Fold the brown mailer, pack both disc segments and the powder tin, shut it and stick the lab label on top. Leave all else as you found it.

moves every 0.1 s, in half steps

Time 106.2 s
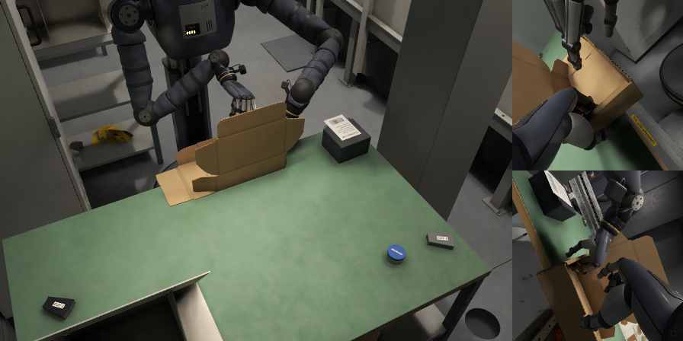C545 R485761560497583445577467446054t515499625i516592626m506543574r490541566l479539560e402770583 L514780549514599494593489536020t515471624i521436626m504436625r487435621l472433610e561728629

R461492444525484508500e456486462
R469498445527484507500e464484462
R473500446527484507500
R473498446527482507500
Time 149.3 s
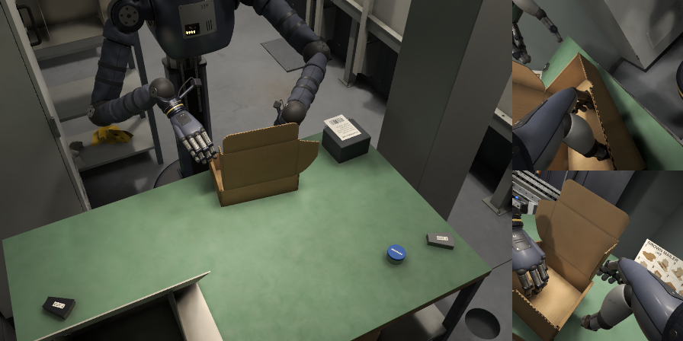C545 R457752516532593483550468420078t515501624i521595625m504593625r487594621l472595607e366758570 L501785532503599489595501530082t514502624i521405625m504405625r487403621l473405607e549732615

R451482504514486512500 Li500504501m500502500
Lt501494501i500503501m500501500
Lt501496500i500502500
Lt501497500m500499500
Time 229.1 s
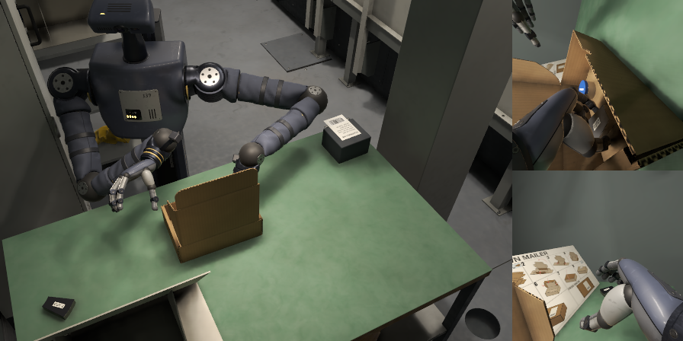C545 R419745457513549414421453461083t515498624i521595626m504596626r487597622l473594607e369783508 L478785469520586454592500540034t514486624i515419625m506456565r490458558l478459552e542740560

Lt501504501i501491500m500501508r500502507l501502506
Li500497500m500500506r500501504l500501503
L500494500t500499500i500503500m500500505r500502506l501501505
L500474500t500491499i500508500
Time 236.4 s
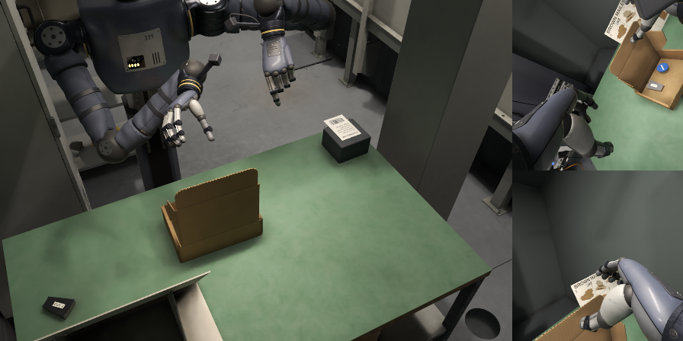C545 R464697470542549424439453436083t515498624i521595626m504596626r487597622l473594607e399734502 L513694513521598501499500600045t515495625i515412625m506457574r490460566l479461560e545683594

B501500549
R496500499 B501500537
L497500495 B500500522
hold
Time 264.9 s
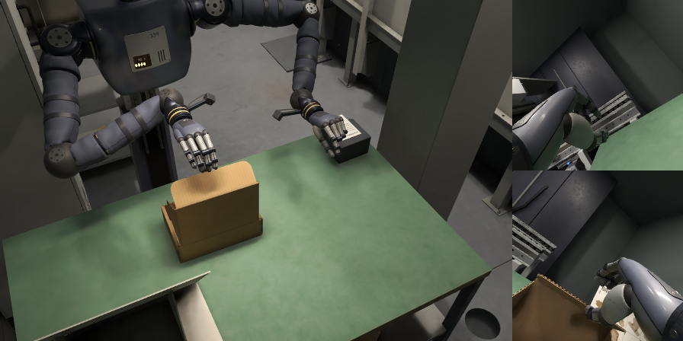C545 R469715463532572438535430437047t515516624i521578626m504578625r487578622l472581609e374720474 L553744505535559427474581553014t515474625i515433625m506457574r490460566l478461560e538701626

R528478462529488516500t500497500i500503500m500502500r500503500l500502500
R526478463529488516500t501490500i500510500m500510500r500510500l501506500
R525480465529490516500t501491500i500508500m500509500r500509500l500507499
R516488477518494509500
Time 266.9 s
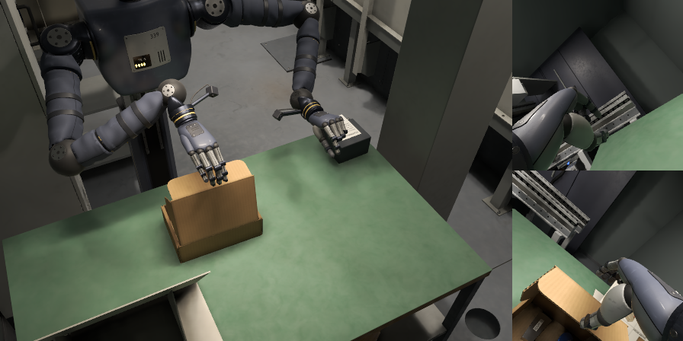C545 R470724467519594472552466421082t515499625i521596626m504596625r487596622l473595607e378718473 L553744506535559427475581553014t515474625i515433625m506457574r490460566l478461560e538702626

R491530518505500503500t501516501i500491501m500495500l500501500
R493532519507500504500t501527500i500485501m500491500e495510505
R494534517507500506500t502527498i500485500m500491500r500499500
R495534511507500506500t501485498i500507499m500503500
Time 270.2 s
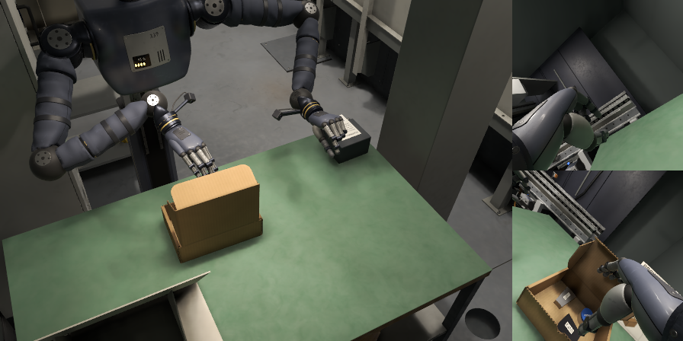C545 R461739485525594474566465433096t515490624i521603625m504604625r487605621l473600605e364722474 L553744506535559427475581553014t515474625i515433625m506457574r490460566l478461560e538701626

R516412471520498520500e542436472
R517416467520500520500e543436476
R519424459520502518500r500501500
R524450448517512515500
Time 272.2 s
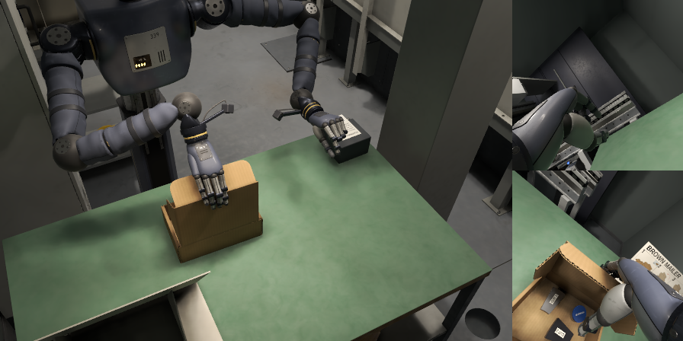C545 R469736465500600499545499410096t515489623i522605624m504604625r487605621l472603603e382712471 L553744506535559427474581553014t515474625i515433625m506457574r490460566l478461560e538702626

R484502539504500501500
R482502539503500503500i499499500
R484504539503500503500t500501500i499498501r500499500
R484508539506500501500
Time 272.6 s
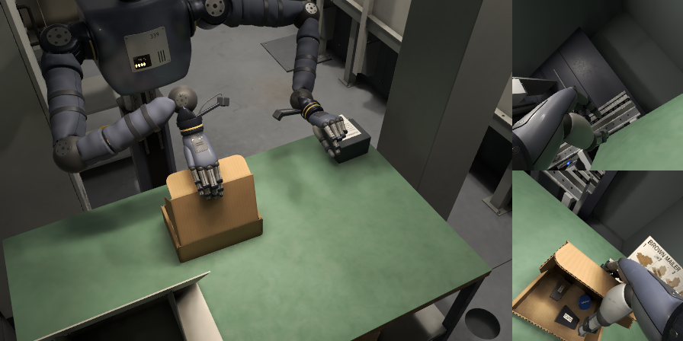C545 R466737474499600502544502410096t515490623i521606624m504605625r487605621l472603603e382714472 L553744506535559427474581553014t515474625i515433625m506457574r490460566l478461560e538702626

R484510539506500501500t500502501i500495502m500496500r500497500l500498501
R484514537503500503500i500494502e497508503
R485518533503500503500t500503501i500498501m500499500r500496500l500498501e496498499
R486520530505498503500t500510502i500497501m500499500l500498501e494498499
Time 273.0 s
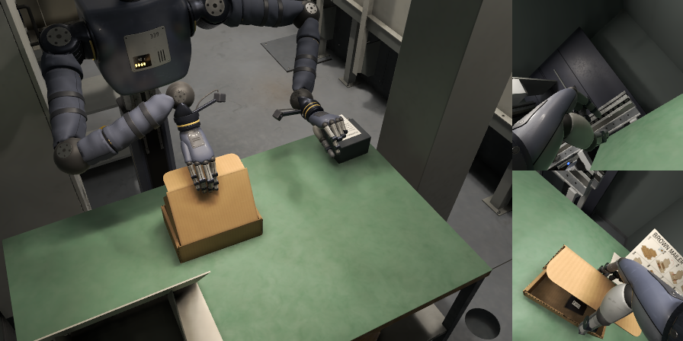C545 R463740482498600505544505410096t515492624i521603625m504603625r487602621l472601604e381716473 L553744506535559427475581553014t515474625i515433625m506457574r490460566l478461560e538701626

R490518524e495498497
R495514513t500508501e495496497
R499508504r500499500l500499501
R500506500498498500500t500502500i500497501m500498501
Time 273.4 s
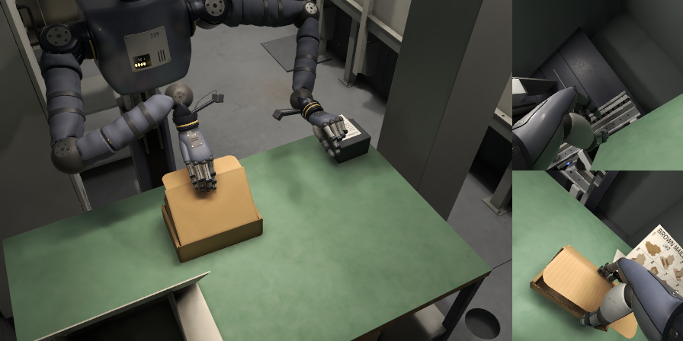C545 R461743485497600506545507411086t515502626i521603625m504603625r487600621l472600605e380715472 L553744506535559427475581553014t515474625i515433625m506457574r490460566l478461560e538701626

R500506498t500501500r500498500
R501506496498500500500t500501500l500499501
R501506496498500500500m500499500
R501506496
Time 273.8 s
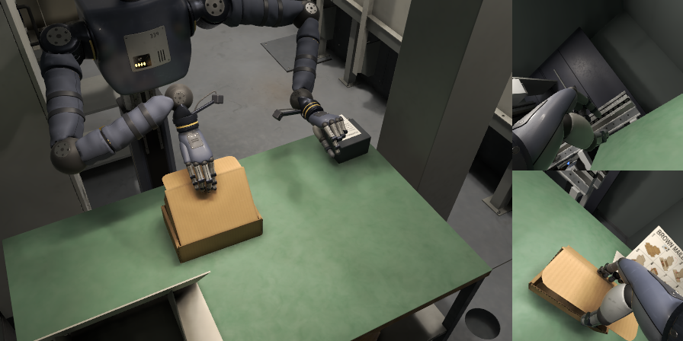C545 R461744484498600504545504411084t515502626i520601626m504602626r487598621l472598606e380715472 L553744506535559427474581553014t515474625i515433625m506457574r490460566l478461560e538701626

R501506496499498498500
R501508496t500502500i500498501
R501508496498500500500
R501506496498500500500
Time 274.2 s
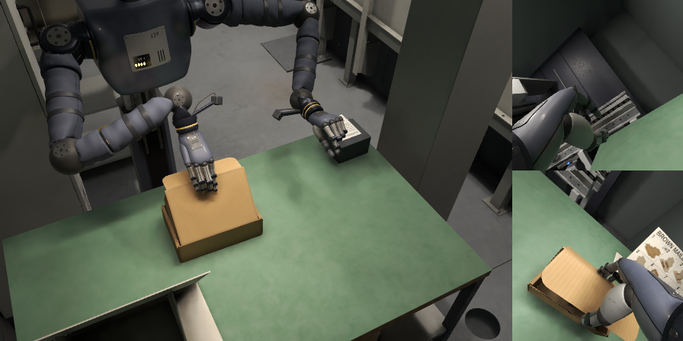C545 R462744484499600502546503411085t515502626i520601626m504601626r487598621l472598606e379716472 L553744506535559427475581553014t515474625i515433625m506457574r490460566l478461560e538701626

R501506496498498500500t500503500m500499500r500499500l500499500
Ri501497501
hold
Rm500499500r500499500
hold
Rl500499501
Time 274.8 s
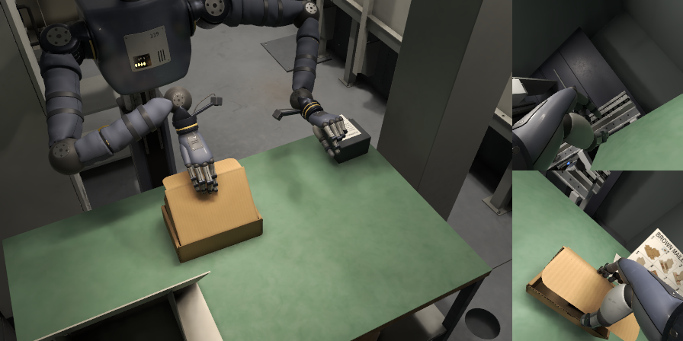C545 R462745483500600501547501412085t515502625i521601626m504601625r487597621l472597606e378716472 L553744506535559427475581553014t515474625i515433625m506457574r490460566l478461560e538701626

R498502501t500501500i500499500l500500501
R497500503500502500500t500501500i500501500m500501500r500501500
R497500505t500499500l500502499
R496498509500502500500t499500500
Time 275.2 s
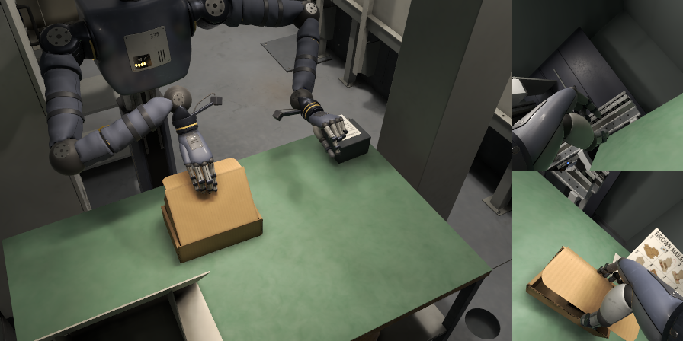C545 R462745484500600500546500411086t515502625i521602625m504602625r487598621l473596606e379716473 L553744506535559427474581553014t515474625i515433625m506457574r490460566l478461560e538701626

R496498509t499500500i500499500m500499500l499503499
R496498509500502500500t500501500
R495502511502502500500m500498500r500499500
R495508511503502503500t501500500m500499500
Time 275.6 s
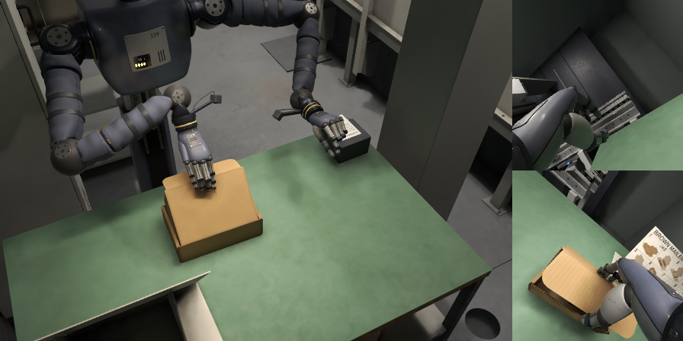C545 R461745486500600500545500411084t515502625i521601626m504602625r487598621l472599605e379717473 L553744506535559427474581553014t515474625i515433625m506457574r490460566l478461560e538701626

R495510511505500503500
R495512513505500503500t500499500
R493512513505500503500l500499500
R493510513505500503500t500494499i500503499m500496500r500501500
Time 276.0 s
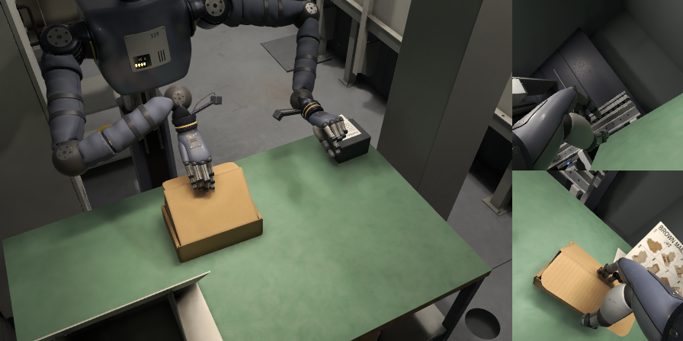C545 R460747488498600504544505411085t515501625i521601626m504601625r487597621l472599605e379719474 L553744506535559427474581553014t515474625i515433625m506457574r490460566l478461560e538701626

R497506505504500501500t500503500i500501500m500498500r500500501
R500502498502498500500t500505500i500499500
R501500494502498500500r500499500l500500501
R503500495t500505500i500497501m500498500r500498500l500499501
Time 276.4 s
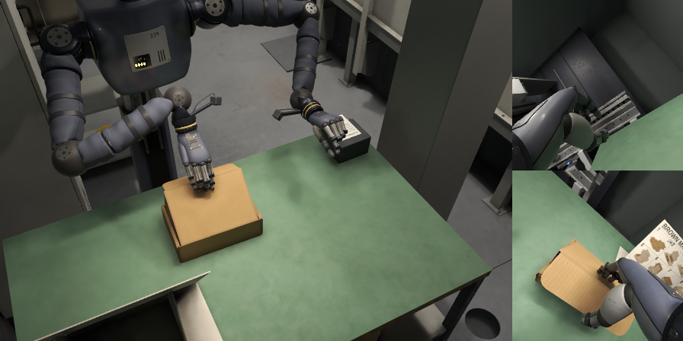C545 R459748489497600506545507411081t515504625i521601626m504600625r487597622l472598605e379719474 L553744506535559427475581553014t515474625i515433625m506457574r490460566l478461560e538701626

R503500495502500500500t500504500i500497501m500497500r500497500l500498501
R503500495t500504500i500496501m500496500l500497501
R501500494502498500500t500503500r500498500
R501502494t500503500i500497500m500497500r500498500l500498501
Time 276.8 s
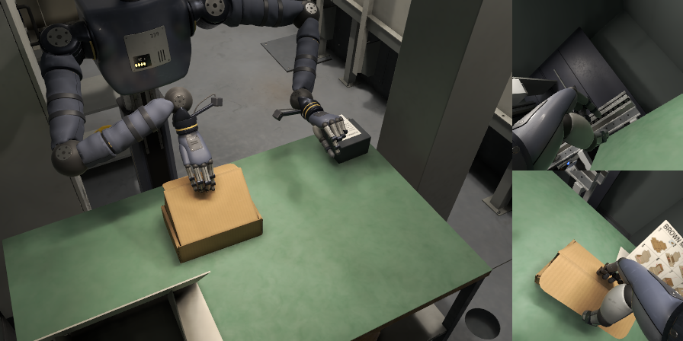C545 R460748488497600507545508411074t515508625i521598626m504596625r487595622l472595607e379719474 L553744506535559427474581553014t515474625i515433625m506457574r490460566l478461560e538701626

R501502494i500497500r500497500l500498501
R501500494501500502500t500502499m500498500
R501500494t500503499i500497499m500498500r500497500l500498501
R503502495502498500500m500497500l500498501
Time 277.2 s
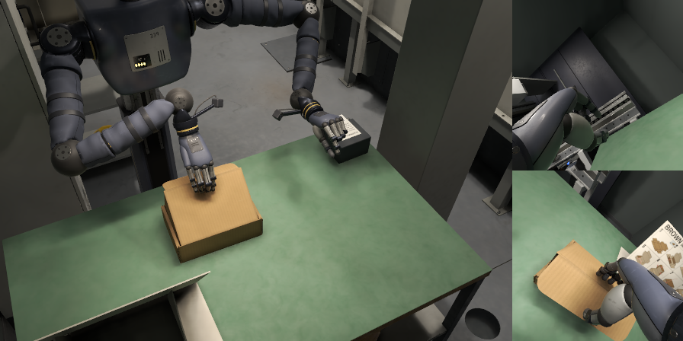C545 R460748486496600508546509412069t515511625i521595626m504594625r487592622l472593608e379718474 L553744506535559427474581553014t515474625i515433625m506457574r490460566l478461560e538701626

R501502496t500503500i500496500m500496500r500497500l500497501
Rt500504500i500496500m500495500r500496500l500495501
Rt500504500i500496500r500496500
Rt500503500i500496500m500496500r500497500
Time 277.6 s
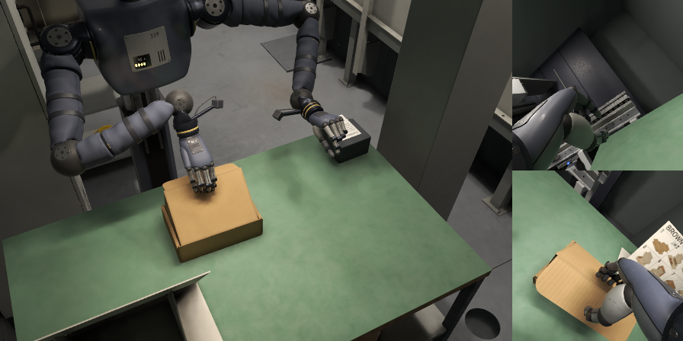C545 R461748485496600508547509412061t516515624i521591626m504591625r487588622l472589609e378718473 L553744506535559427474581553014t515474625i515433625m506457574r490460566l478461560e538701626

R500500502t500502500m500496500r500498500l500499500
hold
R500500502498500500500t499491500i501495500m500495500r500500499l500501500
R497506503487500493500i501494499m500495500r500501500l500501500
R497514503476500488500i501494499m500495500r500501500
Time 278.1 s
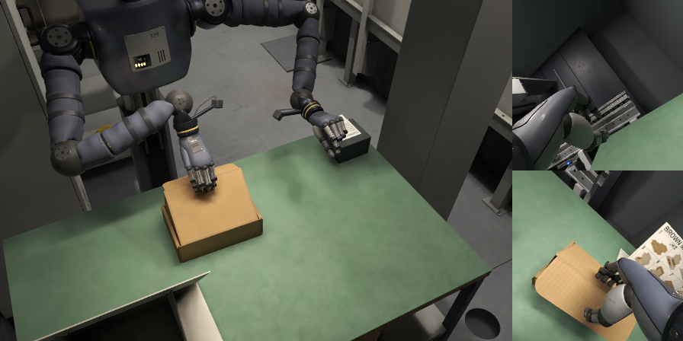C545 R461748486498600504547504412061t515511624i521587625m504587625r488586621l472588609e378719474 L553744506535559427474581553014t515474625i515433625m506457574r490460566l478461560e538701626

R498518500471502484500t500497500m500496500e489506501
R500518498471500484500t501502500i500497500m500499500r500496500l500496500
R502520492471500484500t501501500i499499501m500498500r500498500l500498500
R503522488471500484500t501503500i499498501m500497500r500497500l500497500
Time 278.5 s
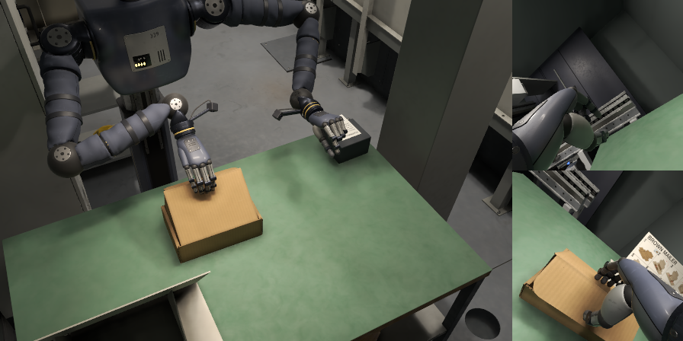C545 R461752484509598482546479413060t515509624i521583625m504584625r488584622l473585609e376721474 L553744506535559427475581553014t515474625i515433625m506457574r490460566l478461560e538701626

R505520487475498485500t501508500i499495500m500498500r500494500l500494500
R506516485480498489500i500495500
R505512487485498492500t501508500i500495500m500499500r500494500l500495500
R505508489489498493500t500507500i500496500m500497500r500496500l500497500
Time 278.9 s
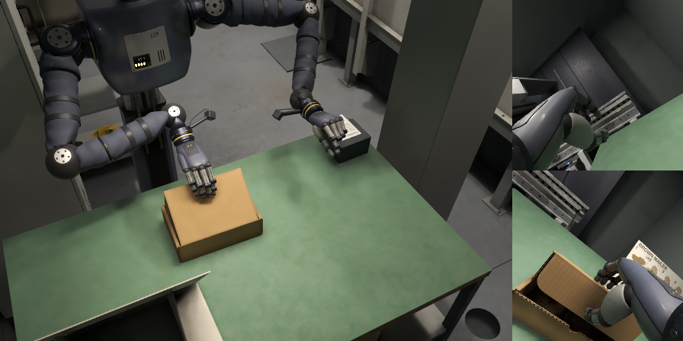C545 R463755481518593467545462419052t515514624i521579625m504582625r488578622l473579609e373723475 L553744506535559427475581553014t515474625i515433625m506457574r490460566l478461560e538701626

R502506490491498496500i500496500r500496500l500497500
R502506490493498496500t501506500i500496500m500497500r500496500l500497500
R504506491493498496500t501506500i500496500m500497500l500496500
R502506490493498496500t501507499m500497499r500497500
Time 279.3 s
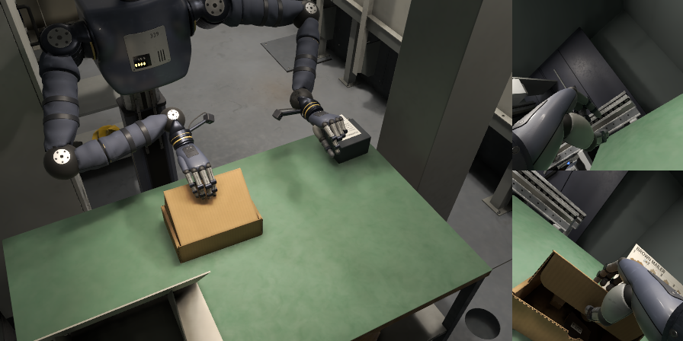C545 R463756480522590462545456422044t515517624i521575625m504578625r488573622l473576609e372723475 L553744506535559427475581553014t515474625i515433625m506457574r490460566l478461560e538701626

Rt501507499i500497500m500497500r500497500l500497500
R501504494t501507499i500496500m500497500r500497500l500497500
hold
Rm500498500r500498500l500498500
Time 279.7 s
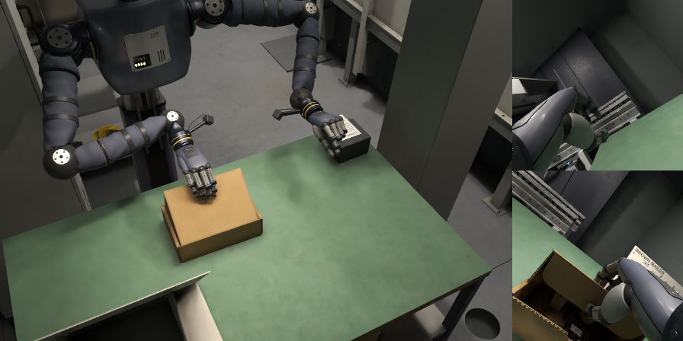C545 R463756479523589460545454423039t515520624i521573626m504574625r488570622l473572609e372723475 L553744506535559427475581553014t515474625i515433625m506457574r490460566l478461560e538701626

Rt501506499i500496499m500498500r500498500l500498500
hold
R501504496t501504500i500497500
R500512500497500497500t500501500i500499500m500501500r500500499l500501500e500500500
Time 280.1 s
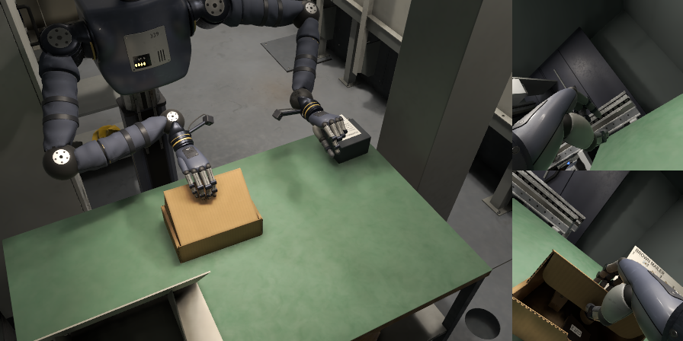C545 R463756479523589460545454423038t515520624i521573625m504573625r488569622l473570609e372723475 L553744506535559427475581553014t515474625i515433625m506457574r490460566l478461560e538701626

R497520503493500496500t500499500i500501500r500501500
R497520503495500497500i500501500
R497520503498500500500
R497520503505500503500
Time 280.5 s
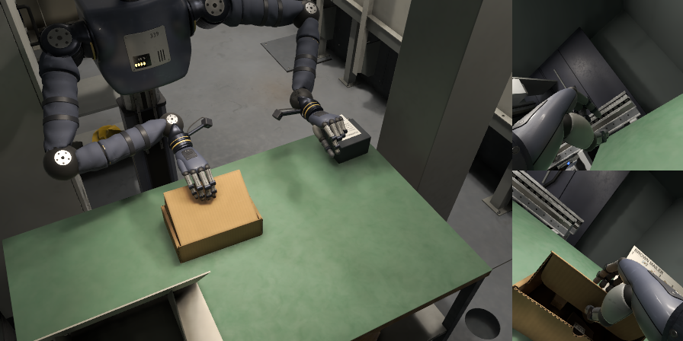C545 R463759481526586457544450426043t515517624i521574625m504574625r488570622l473571609e371725476 L553744506535559427475581553014t515474625i515433625m506457574r490460566l478461560e538701626

R499520506513500507500t501500500i500502500m500503500r500503500l500503500
R499516504519502513500t500501500i500502500r500503500
R499510504525504515500t500499500i500505500m500505500r500506500l500505500
R499508506529504516500t500499500i500507500m500505500r500511500l500508500e509492496
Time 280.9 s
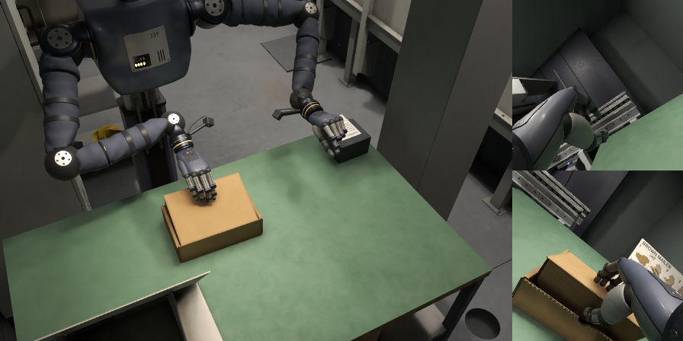C545 R462762483520592466546460420049t515513624i521576625m504578625r487573622l473574609e372726476 L553744506535559427475581553014t515474625i515433625m506457574r490460566l478461560e538701626

R496510507527504515500t500498500i500508500m500506500
R496512509523504514500t500496500i501509500m500507500r500508500l500507500
R495516511520504511500t500496500i501505500m500506500l500507500
R495516513516502508500i500501500m500504500r500503500l500504500
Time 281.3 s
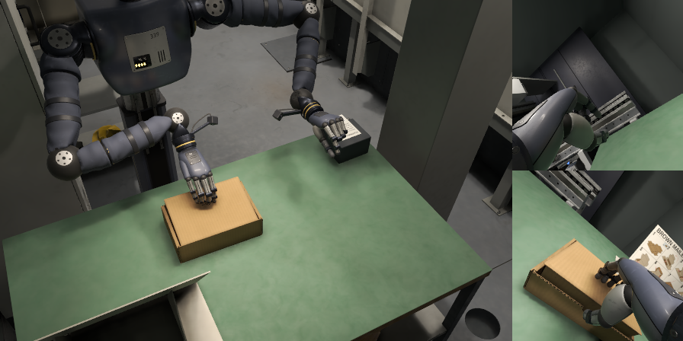C545 R461765486508598484546482413063t515509624i521587625m504587625r487584622l473584609e373725476 L553744506535559427474581553014t515474625i515433625m506457574r490460566l478461560e538702626

R495516513515500508500t500501500i500497500m500501501r500501500l500502500
R495518511518500511500t500501500m500497501
R496514509520500511500i500496500m500496501r500499500
R496498507515500508500i500498500m500494500
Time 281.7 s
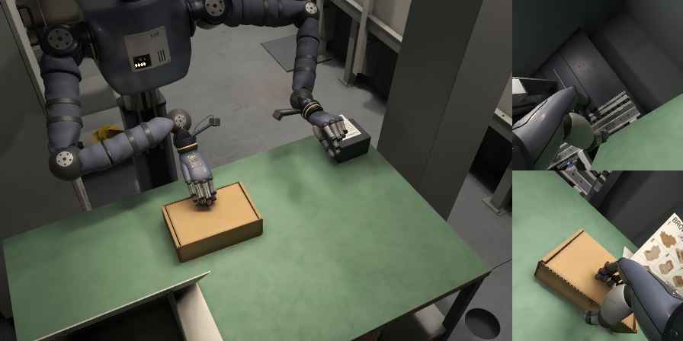C545 R460768488501600497547497412063t515509624i521584625m504590625r487585622l473586609e374726477 L553744506535559427474581553014t515474625i515433625m506457574r490460566l478461560e538701626

R494478507i500499500m501494500
R487456503i500501500e497480487
R480442499m500499500e490474483
R472438495e486472482
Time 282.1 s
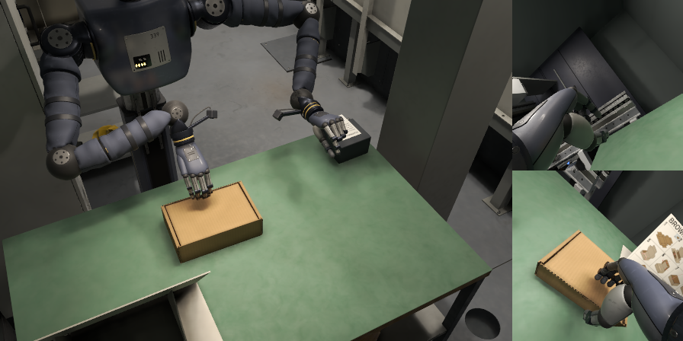C545 R457759489500600500547500412060t515509624i521584625m505584625r487585622l473586609e373723475 L553744506535559427474581553014t515474625i515433625m506457574r490460566l478461560e538701626

R470440494e484472483
R480462497
hold
hold
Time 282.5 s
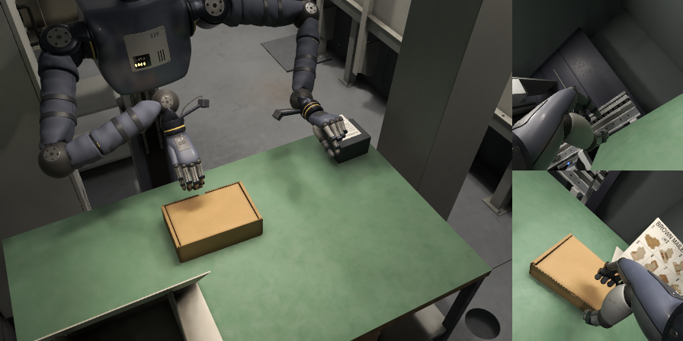C545 R452751489500600500547500412060t515509624i521584625m504584625r487585622l473586609e371719473 L553744506535559427475581553014t515474625i515433625m506457574r490460566l478461560e538701626

hold
hold
hold
Lt500501500i500498500m500500501
Lt500509502i500488502m499499512r500501505l501501501
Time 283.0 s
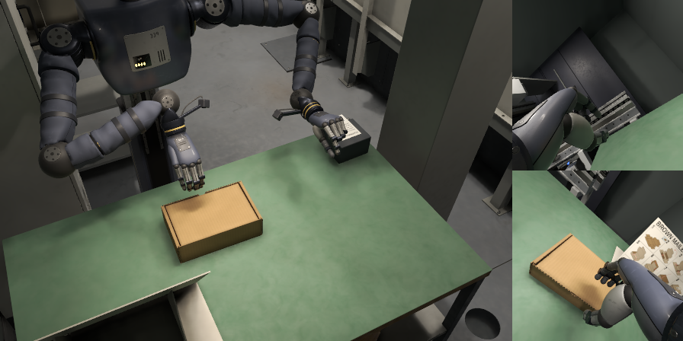C545 R453751489500600500547500412060t515509624i521584625m504584625r487585622l473586609e371719473 L553744506535559427474581553014t515474625i515433625m506457574r490460566l478461560e538701626

Lt500523502i502475502m498490532r499499525l502503513
Lt500532499i504469499m497462546r497474550l499491538
Lt500529496i504477497m498441537r497440549l493459547
Li504485497m500456519r499441529l491438530
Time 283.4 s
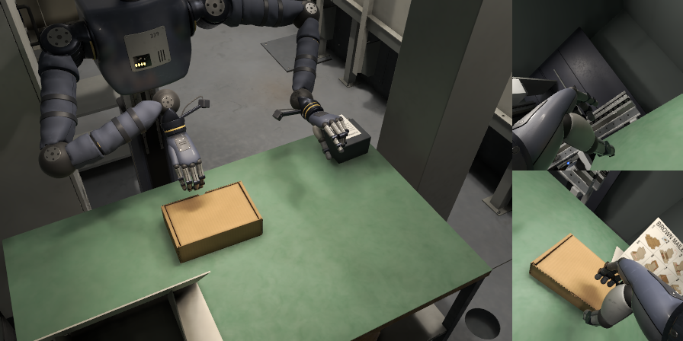C545 R453751489500600500547500412060t515509624i521584625m504584625r487585622l473586609e371719473 L553744506535559427474581553076t515504625i519401626m503423622r488437616l478452599e538701626

Lm501474502r500458506l494446505
Lm501488499r500482498l498471493
Ll500488494
Lm500496500r500497499
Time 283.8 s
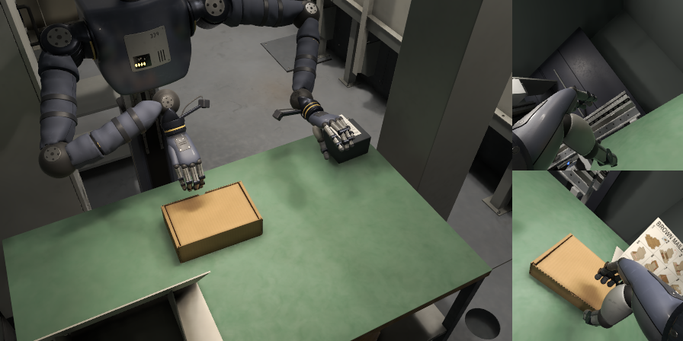C545 R453751489500600500547500412060t515509624i521584625m504584625r487585622l473586609e371719473 L553744506535559427475581553096t515512623i521394624m504396625r487395622l471398604e538701626

Le494514507
Ll500498499e489526512
Le486530513
Le484534514
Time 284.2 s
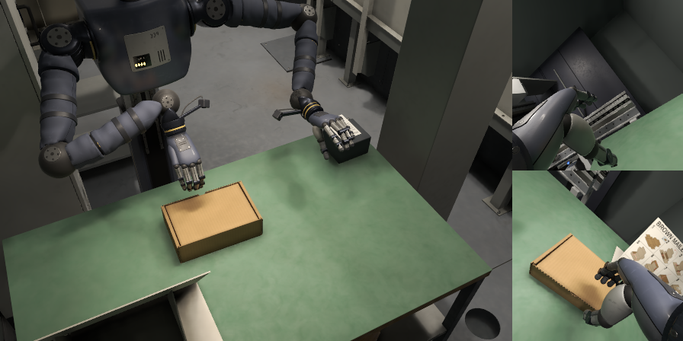C545 R453751489500600500547500412060t515509624i521584625m504584625r487585622l473586609e371719473 L553744506535559427475581553096t515512623i521394624m504394625r488393621l472396603e536706628

Le482538514
Le480540515
Le474548514
Le470552513
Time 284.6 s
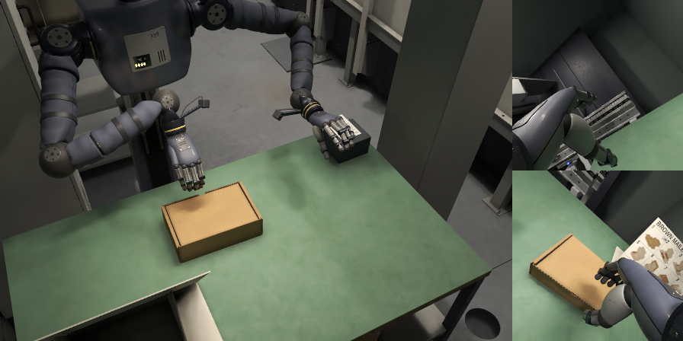C545 R453751489500600500547500412060t515509624i521584625m504584625r487585622l473586609e371719473 L553744506535559427475581553096t515512623i521394624m504394625r488393621l472395602e532715631

Le464558511
Le461560508
Le460558504
Le459556500
